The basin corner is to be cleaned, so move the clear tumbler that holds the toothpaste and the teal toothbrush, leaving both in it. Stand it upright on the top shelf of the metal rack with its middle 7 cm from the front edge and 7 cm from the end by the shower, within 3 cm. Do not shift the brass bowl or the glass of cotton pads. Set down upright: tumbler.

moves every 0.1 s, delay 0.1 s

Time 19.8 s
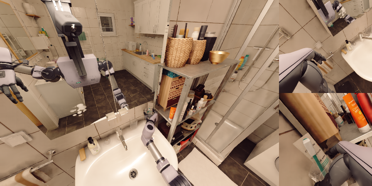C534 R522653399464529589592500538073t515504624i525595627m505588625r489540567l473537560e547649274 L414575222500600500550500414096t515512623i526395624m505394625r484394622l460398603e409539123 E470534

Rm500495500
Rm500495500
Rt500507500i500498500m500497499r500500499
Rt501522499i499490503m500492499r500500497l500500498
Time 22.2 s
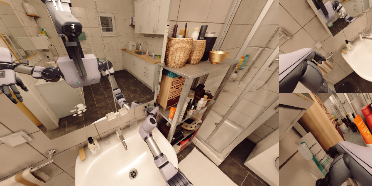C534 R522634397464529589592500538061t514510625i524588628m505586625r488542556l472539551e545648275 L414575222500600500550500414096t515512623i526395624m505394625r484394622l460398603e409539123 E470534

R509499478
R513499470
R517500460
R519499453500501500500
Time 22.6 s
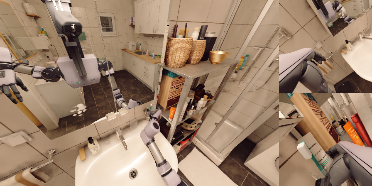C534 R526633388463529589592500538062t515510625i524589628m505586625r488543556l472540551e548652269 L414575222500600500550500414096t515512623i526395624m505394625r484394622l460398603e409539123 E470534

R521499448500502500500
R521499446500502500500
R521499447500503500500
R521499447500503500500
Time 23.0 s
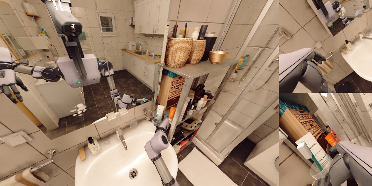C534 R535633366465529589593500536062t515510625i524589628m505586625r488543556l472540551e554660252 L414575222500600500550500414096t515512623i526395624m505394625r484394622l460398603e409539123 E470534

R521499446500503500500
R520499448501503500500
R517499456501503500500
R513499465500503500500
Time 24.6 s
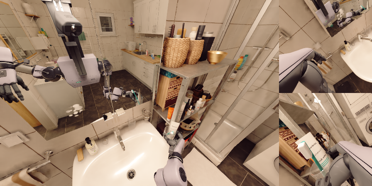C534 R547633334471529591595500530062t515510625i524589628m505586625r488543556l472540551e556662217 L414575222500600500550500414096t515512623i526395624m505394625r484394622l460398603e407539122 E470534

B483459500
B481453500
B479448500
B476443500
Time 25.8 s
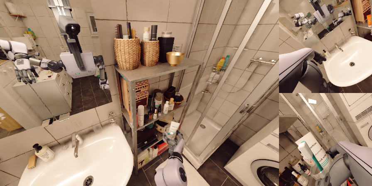C534 R547633334471529591595500530062t515510625i524588628m505586625r488543556l472540551e553662217 L414575222500600500550500414096t515512623i526395624m505394625r484394622l460398603e405539122 E470534

Ri501496501 B475438500
Ri501495501 B476441500
Ri501494500 B478447500
Ri501494500 B479451500
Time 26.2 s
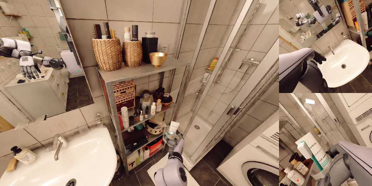C534 R547633335471529591595500530062t515510625i524590628m505586625r488543556l472540551e554662217 L414575222500600500550500414096t515512623i526395624m505394625r484394622l460398603e406539122 E470534

Ri501495500 B482458500
Ri501496501 B485464500
Ri501496501 B489472500
Ri501495501 B492479500
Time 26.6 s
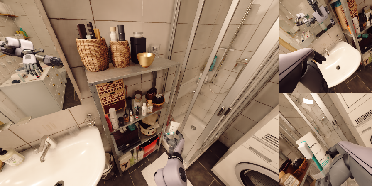C534 R547633334471529591595500530062t515510625i524590628m505586625r488543556l472540551e555662217 L414575222500600500550500414096t515512623i526395624m505394625r484394622l460398603e407539122 E470534

Ri501494501 B495487500
Ri501494500
R498499500500501500500i501494500
Ri501494500
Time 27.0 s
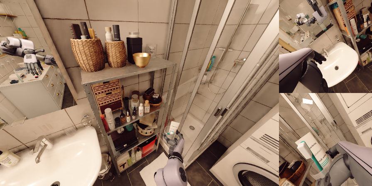C534 R547633334471529591595500530062t515510625i524589628m505586625r488543556l472540551e557662217 L414575222500600500550500414096t515512623i526395624m505394625r484394622l460398603e409539123 E470534

Ri501496501
R501500500i501496501
Ri501495501
Rt502532494i501494500
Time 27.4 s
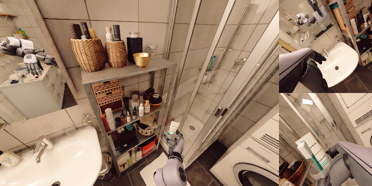C534 R547633334472529591596500529062t515510625i524590628m505586625r488543556l472540551e556662217 L414575222500600500550500414096t515512623i526395624m505394625r484394622l460398603e409539123 E470534

Ri501494500
Ri501495500
Ri501496501
Ri501496501
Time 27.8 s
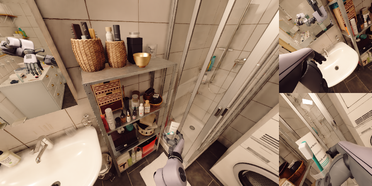C534 R547633334472529591596500529062t515510625i524589628m505586625r488543556l472540551e556662217 L414575222500600500550500414096t515512623i526395624m505394625r484394622l460398603e409539123 E470534

R501496502i501496501
R502490506500499500500i501495500m499476495
R503479513500498500500t503532494i501494500
R504468520500497500500i501495500m499476495
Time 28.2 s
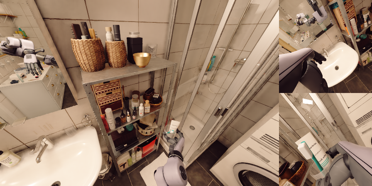C534 R548630336471529591595500530062t515511625i524589628m505586626r488543556l472540551e557662219 L414575222500600500550500414096t515512623i526395624m505394625r484394622l460398603e409539123 E470534

R506459526500496500500i501496501m499476495
R507453530500495499500i501496501m499476495
R508450532499494499500i501495501m499476495
R507449532499495500500i501494501m499476495
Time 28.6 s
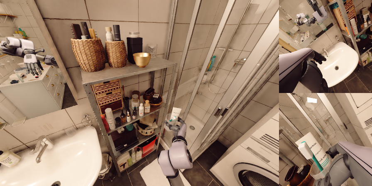C534 R550614347465529589593500536062t515510625i524590628m505586626r488543556l472540551e562662242 L414575222500600500550500414096t515512623i526395624m505394625r484394622l460398603e409539123 E470534

R508449532500495500500i501494501m499476495
R507450532500495499500i501494501m499476495
R508450531500495499500t504532494i501493500m499477495
R508449531500495500500i501493500m499477495
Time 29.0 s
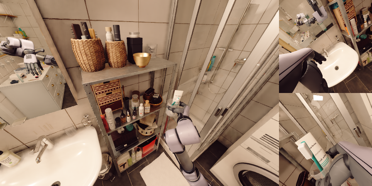C534 R552593360458530586590500544063t515510625i524591628m505586626r488543556l472540551e573652271 L414575222500600500550500414096t515512623i526395624m505394625r484394622l460398603e409539123 E470534

R508450531500495500500i501494500
R508450531500495499500i501496500m499476494
R507449532500494500500i502496501m499476495
R507451531500494500500i502496501m499476495
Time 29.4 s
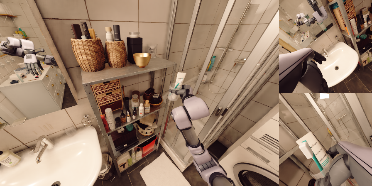C534 R555573373452531582586500550062t516511625i524589628m505586626r488543556l472540551e580635292 L414575222500600500550500414096t515512623i526395624m505394625r484394622l460398603e409539123 E470534

R508450530500493500500t502532494i502495501m499476495
R509448529500492500500i502494500m499476494
R509448527500490500500i502494500m499476494
R510447527501489500500i502495500m499476494
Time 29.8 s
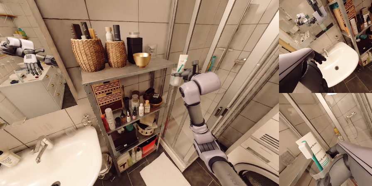C534 R558552385443531576580500560062t515510625i524589628m505586626r488543556l472540551e580616305 L414575222500600500550500414096t515512623i526395624m505394625r484394622l460398603e409539123 E470534

R509448527501488500500i502496501m499476495
R508448528501488500500i502496501m499476495
R503455532501490500500i502496501m499476495
R494465539501492500500i502495500m499476494
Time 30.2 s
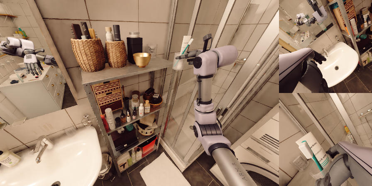C534 R562530396431531565569500573062t515511625i524590628m505586626r488543556l472540551e577595314 L414575222500600500550500414096t515512623i526395624m505394625r484394622l460398603e409539123 E470534

R483480544501495500500i502494500m499476494
R476493546i502495500m499476494
R473503545i502496501
R473508543i502496501m499476495
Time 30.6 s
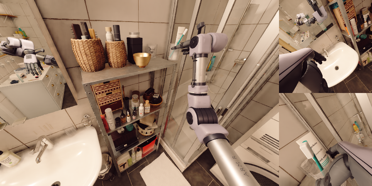C534 R556523413426531560563500578062t515511625i524589628m505586626r488543556l472540551e565577317 L414575222500600500550500414096t515512623i526395624m505394625r484394622l460398603e409539123 E470534

R477510534i502496501m499476495
R482513525i502495500m499476494
R488514516i502495500m499476494
R491514512i502495500m499476494
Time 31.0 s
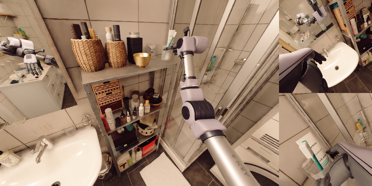C534 R548527426427531561564500577062t515511625i524589628m505586626r488543556l472540551e557568316 L414575222500600500550500414096t515512623i526395624m505394625r484394622l460398603e409539123 E470534

R494510508500500500500i502496501
Ri502496501
Ri502496501m499476495
Ri502495500m499476494
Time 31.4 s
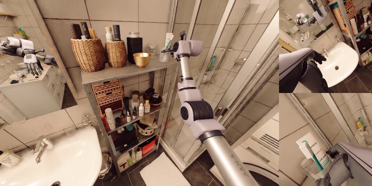C534 R546531428426531561564500577062t515511625i524590628m505586626r488543556l472540551e556568316 L414575222500600500550500414096t515512623i526395624m505394625r484394622l460398603e409539123 E470534

Ri502494500m499476494
R500500501i502495500m499476494
R500501501t502532494i502496501m499476495
R500501500i502496501m499476495
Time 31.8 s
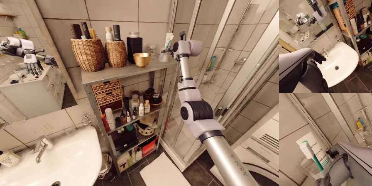C534 R546531429427531561564500577062t515511625i524589628m505586626r488543556l472540551e556568316 L414575222500600500550500414096t515512623i526395624m505394625r484394622l460398603e409539123 E470534

R500502500i502496501m499476495
R500502500i502495500m499476494
R500502500i502495500m499476494
R500501500i502495500m499476494
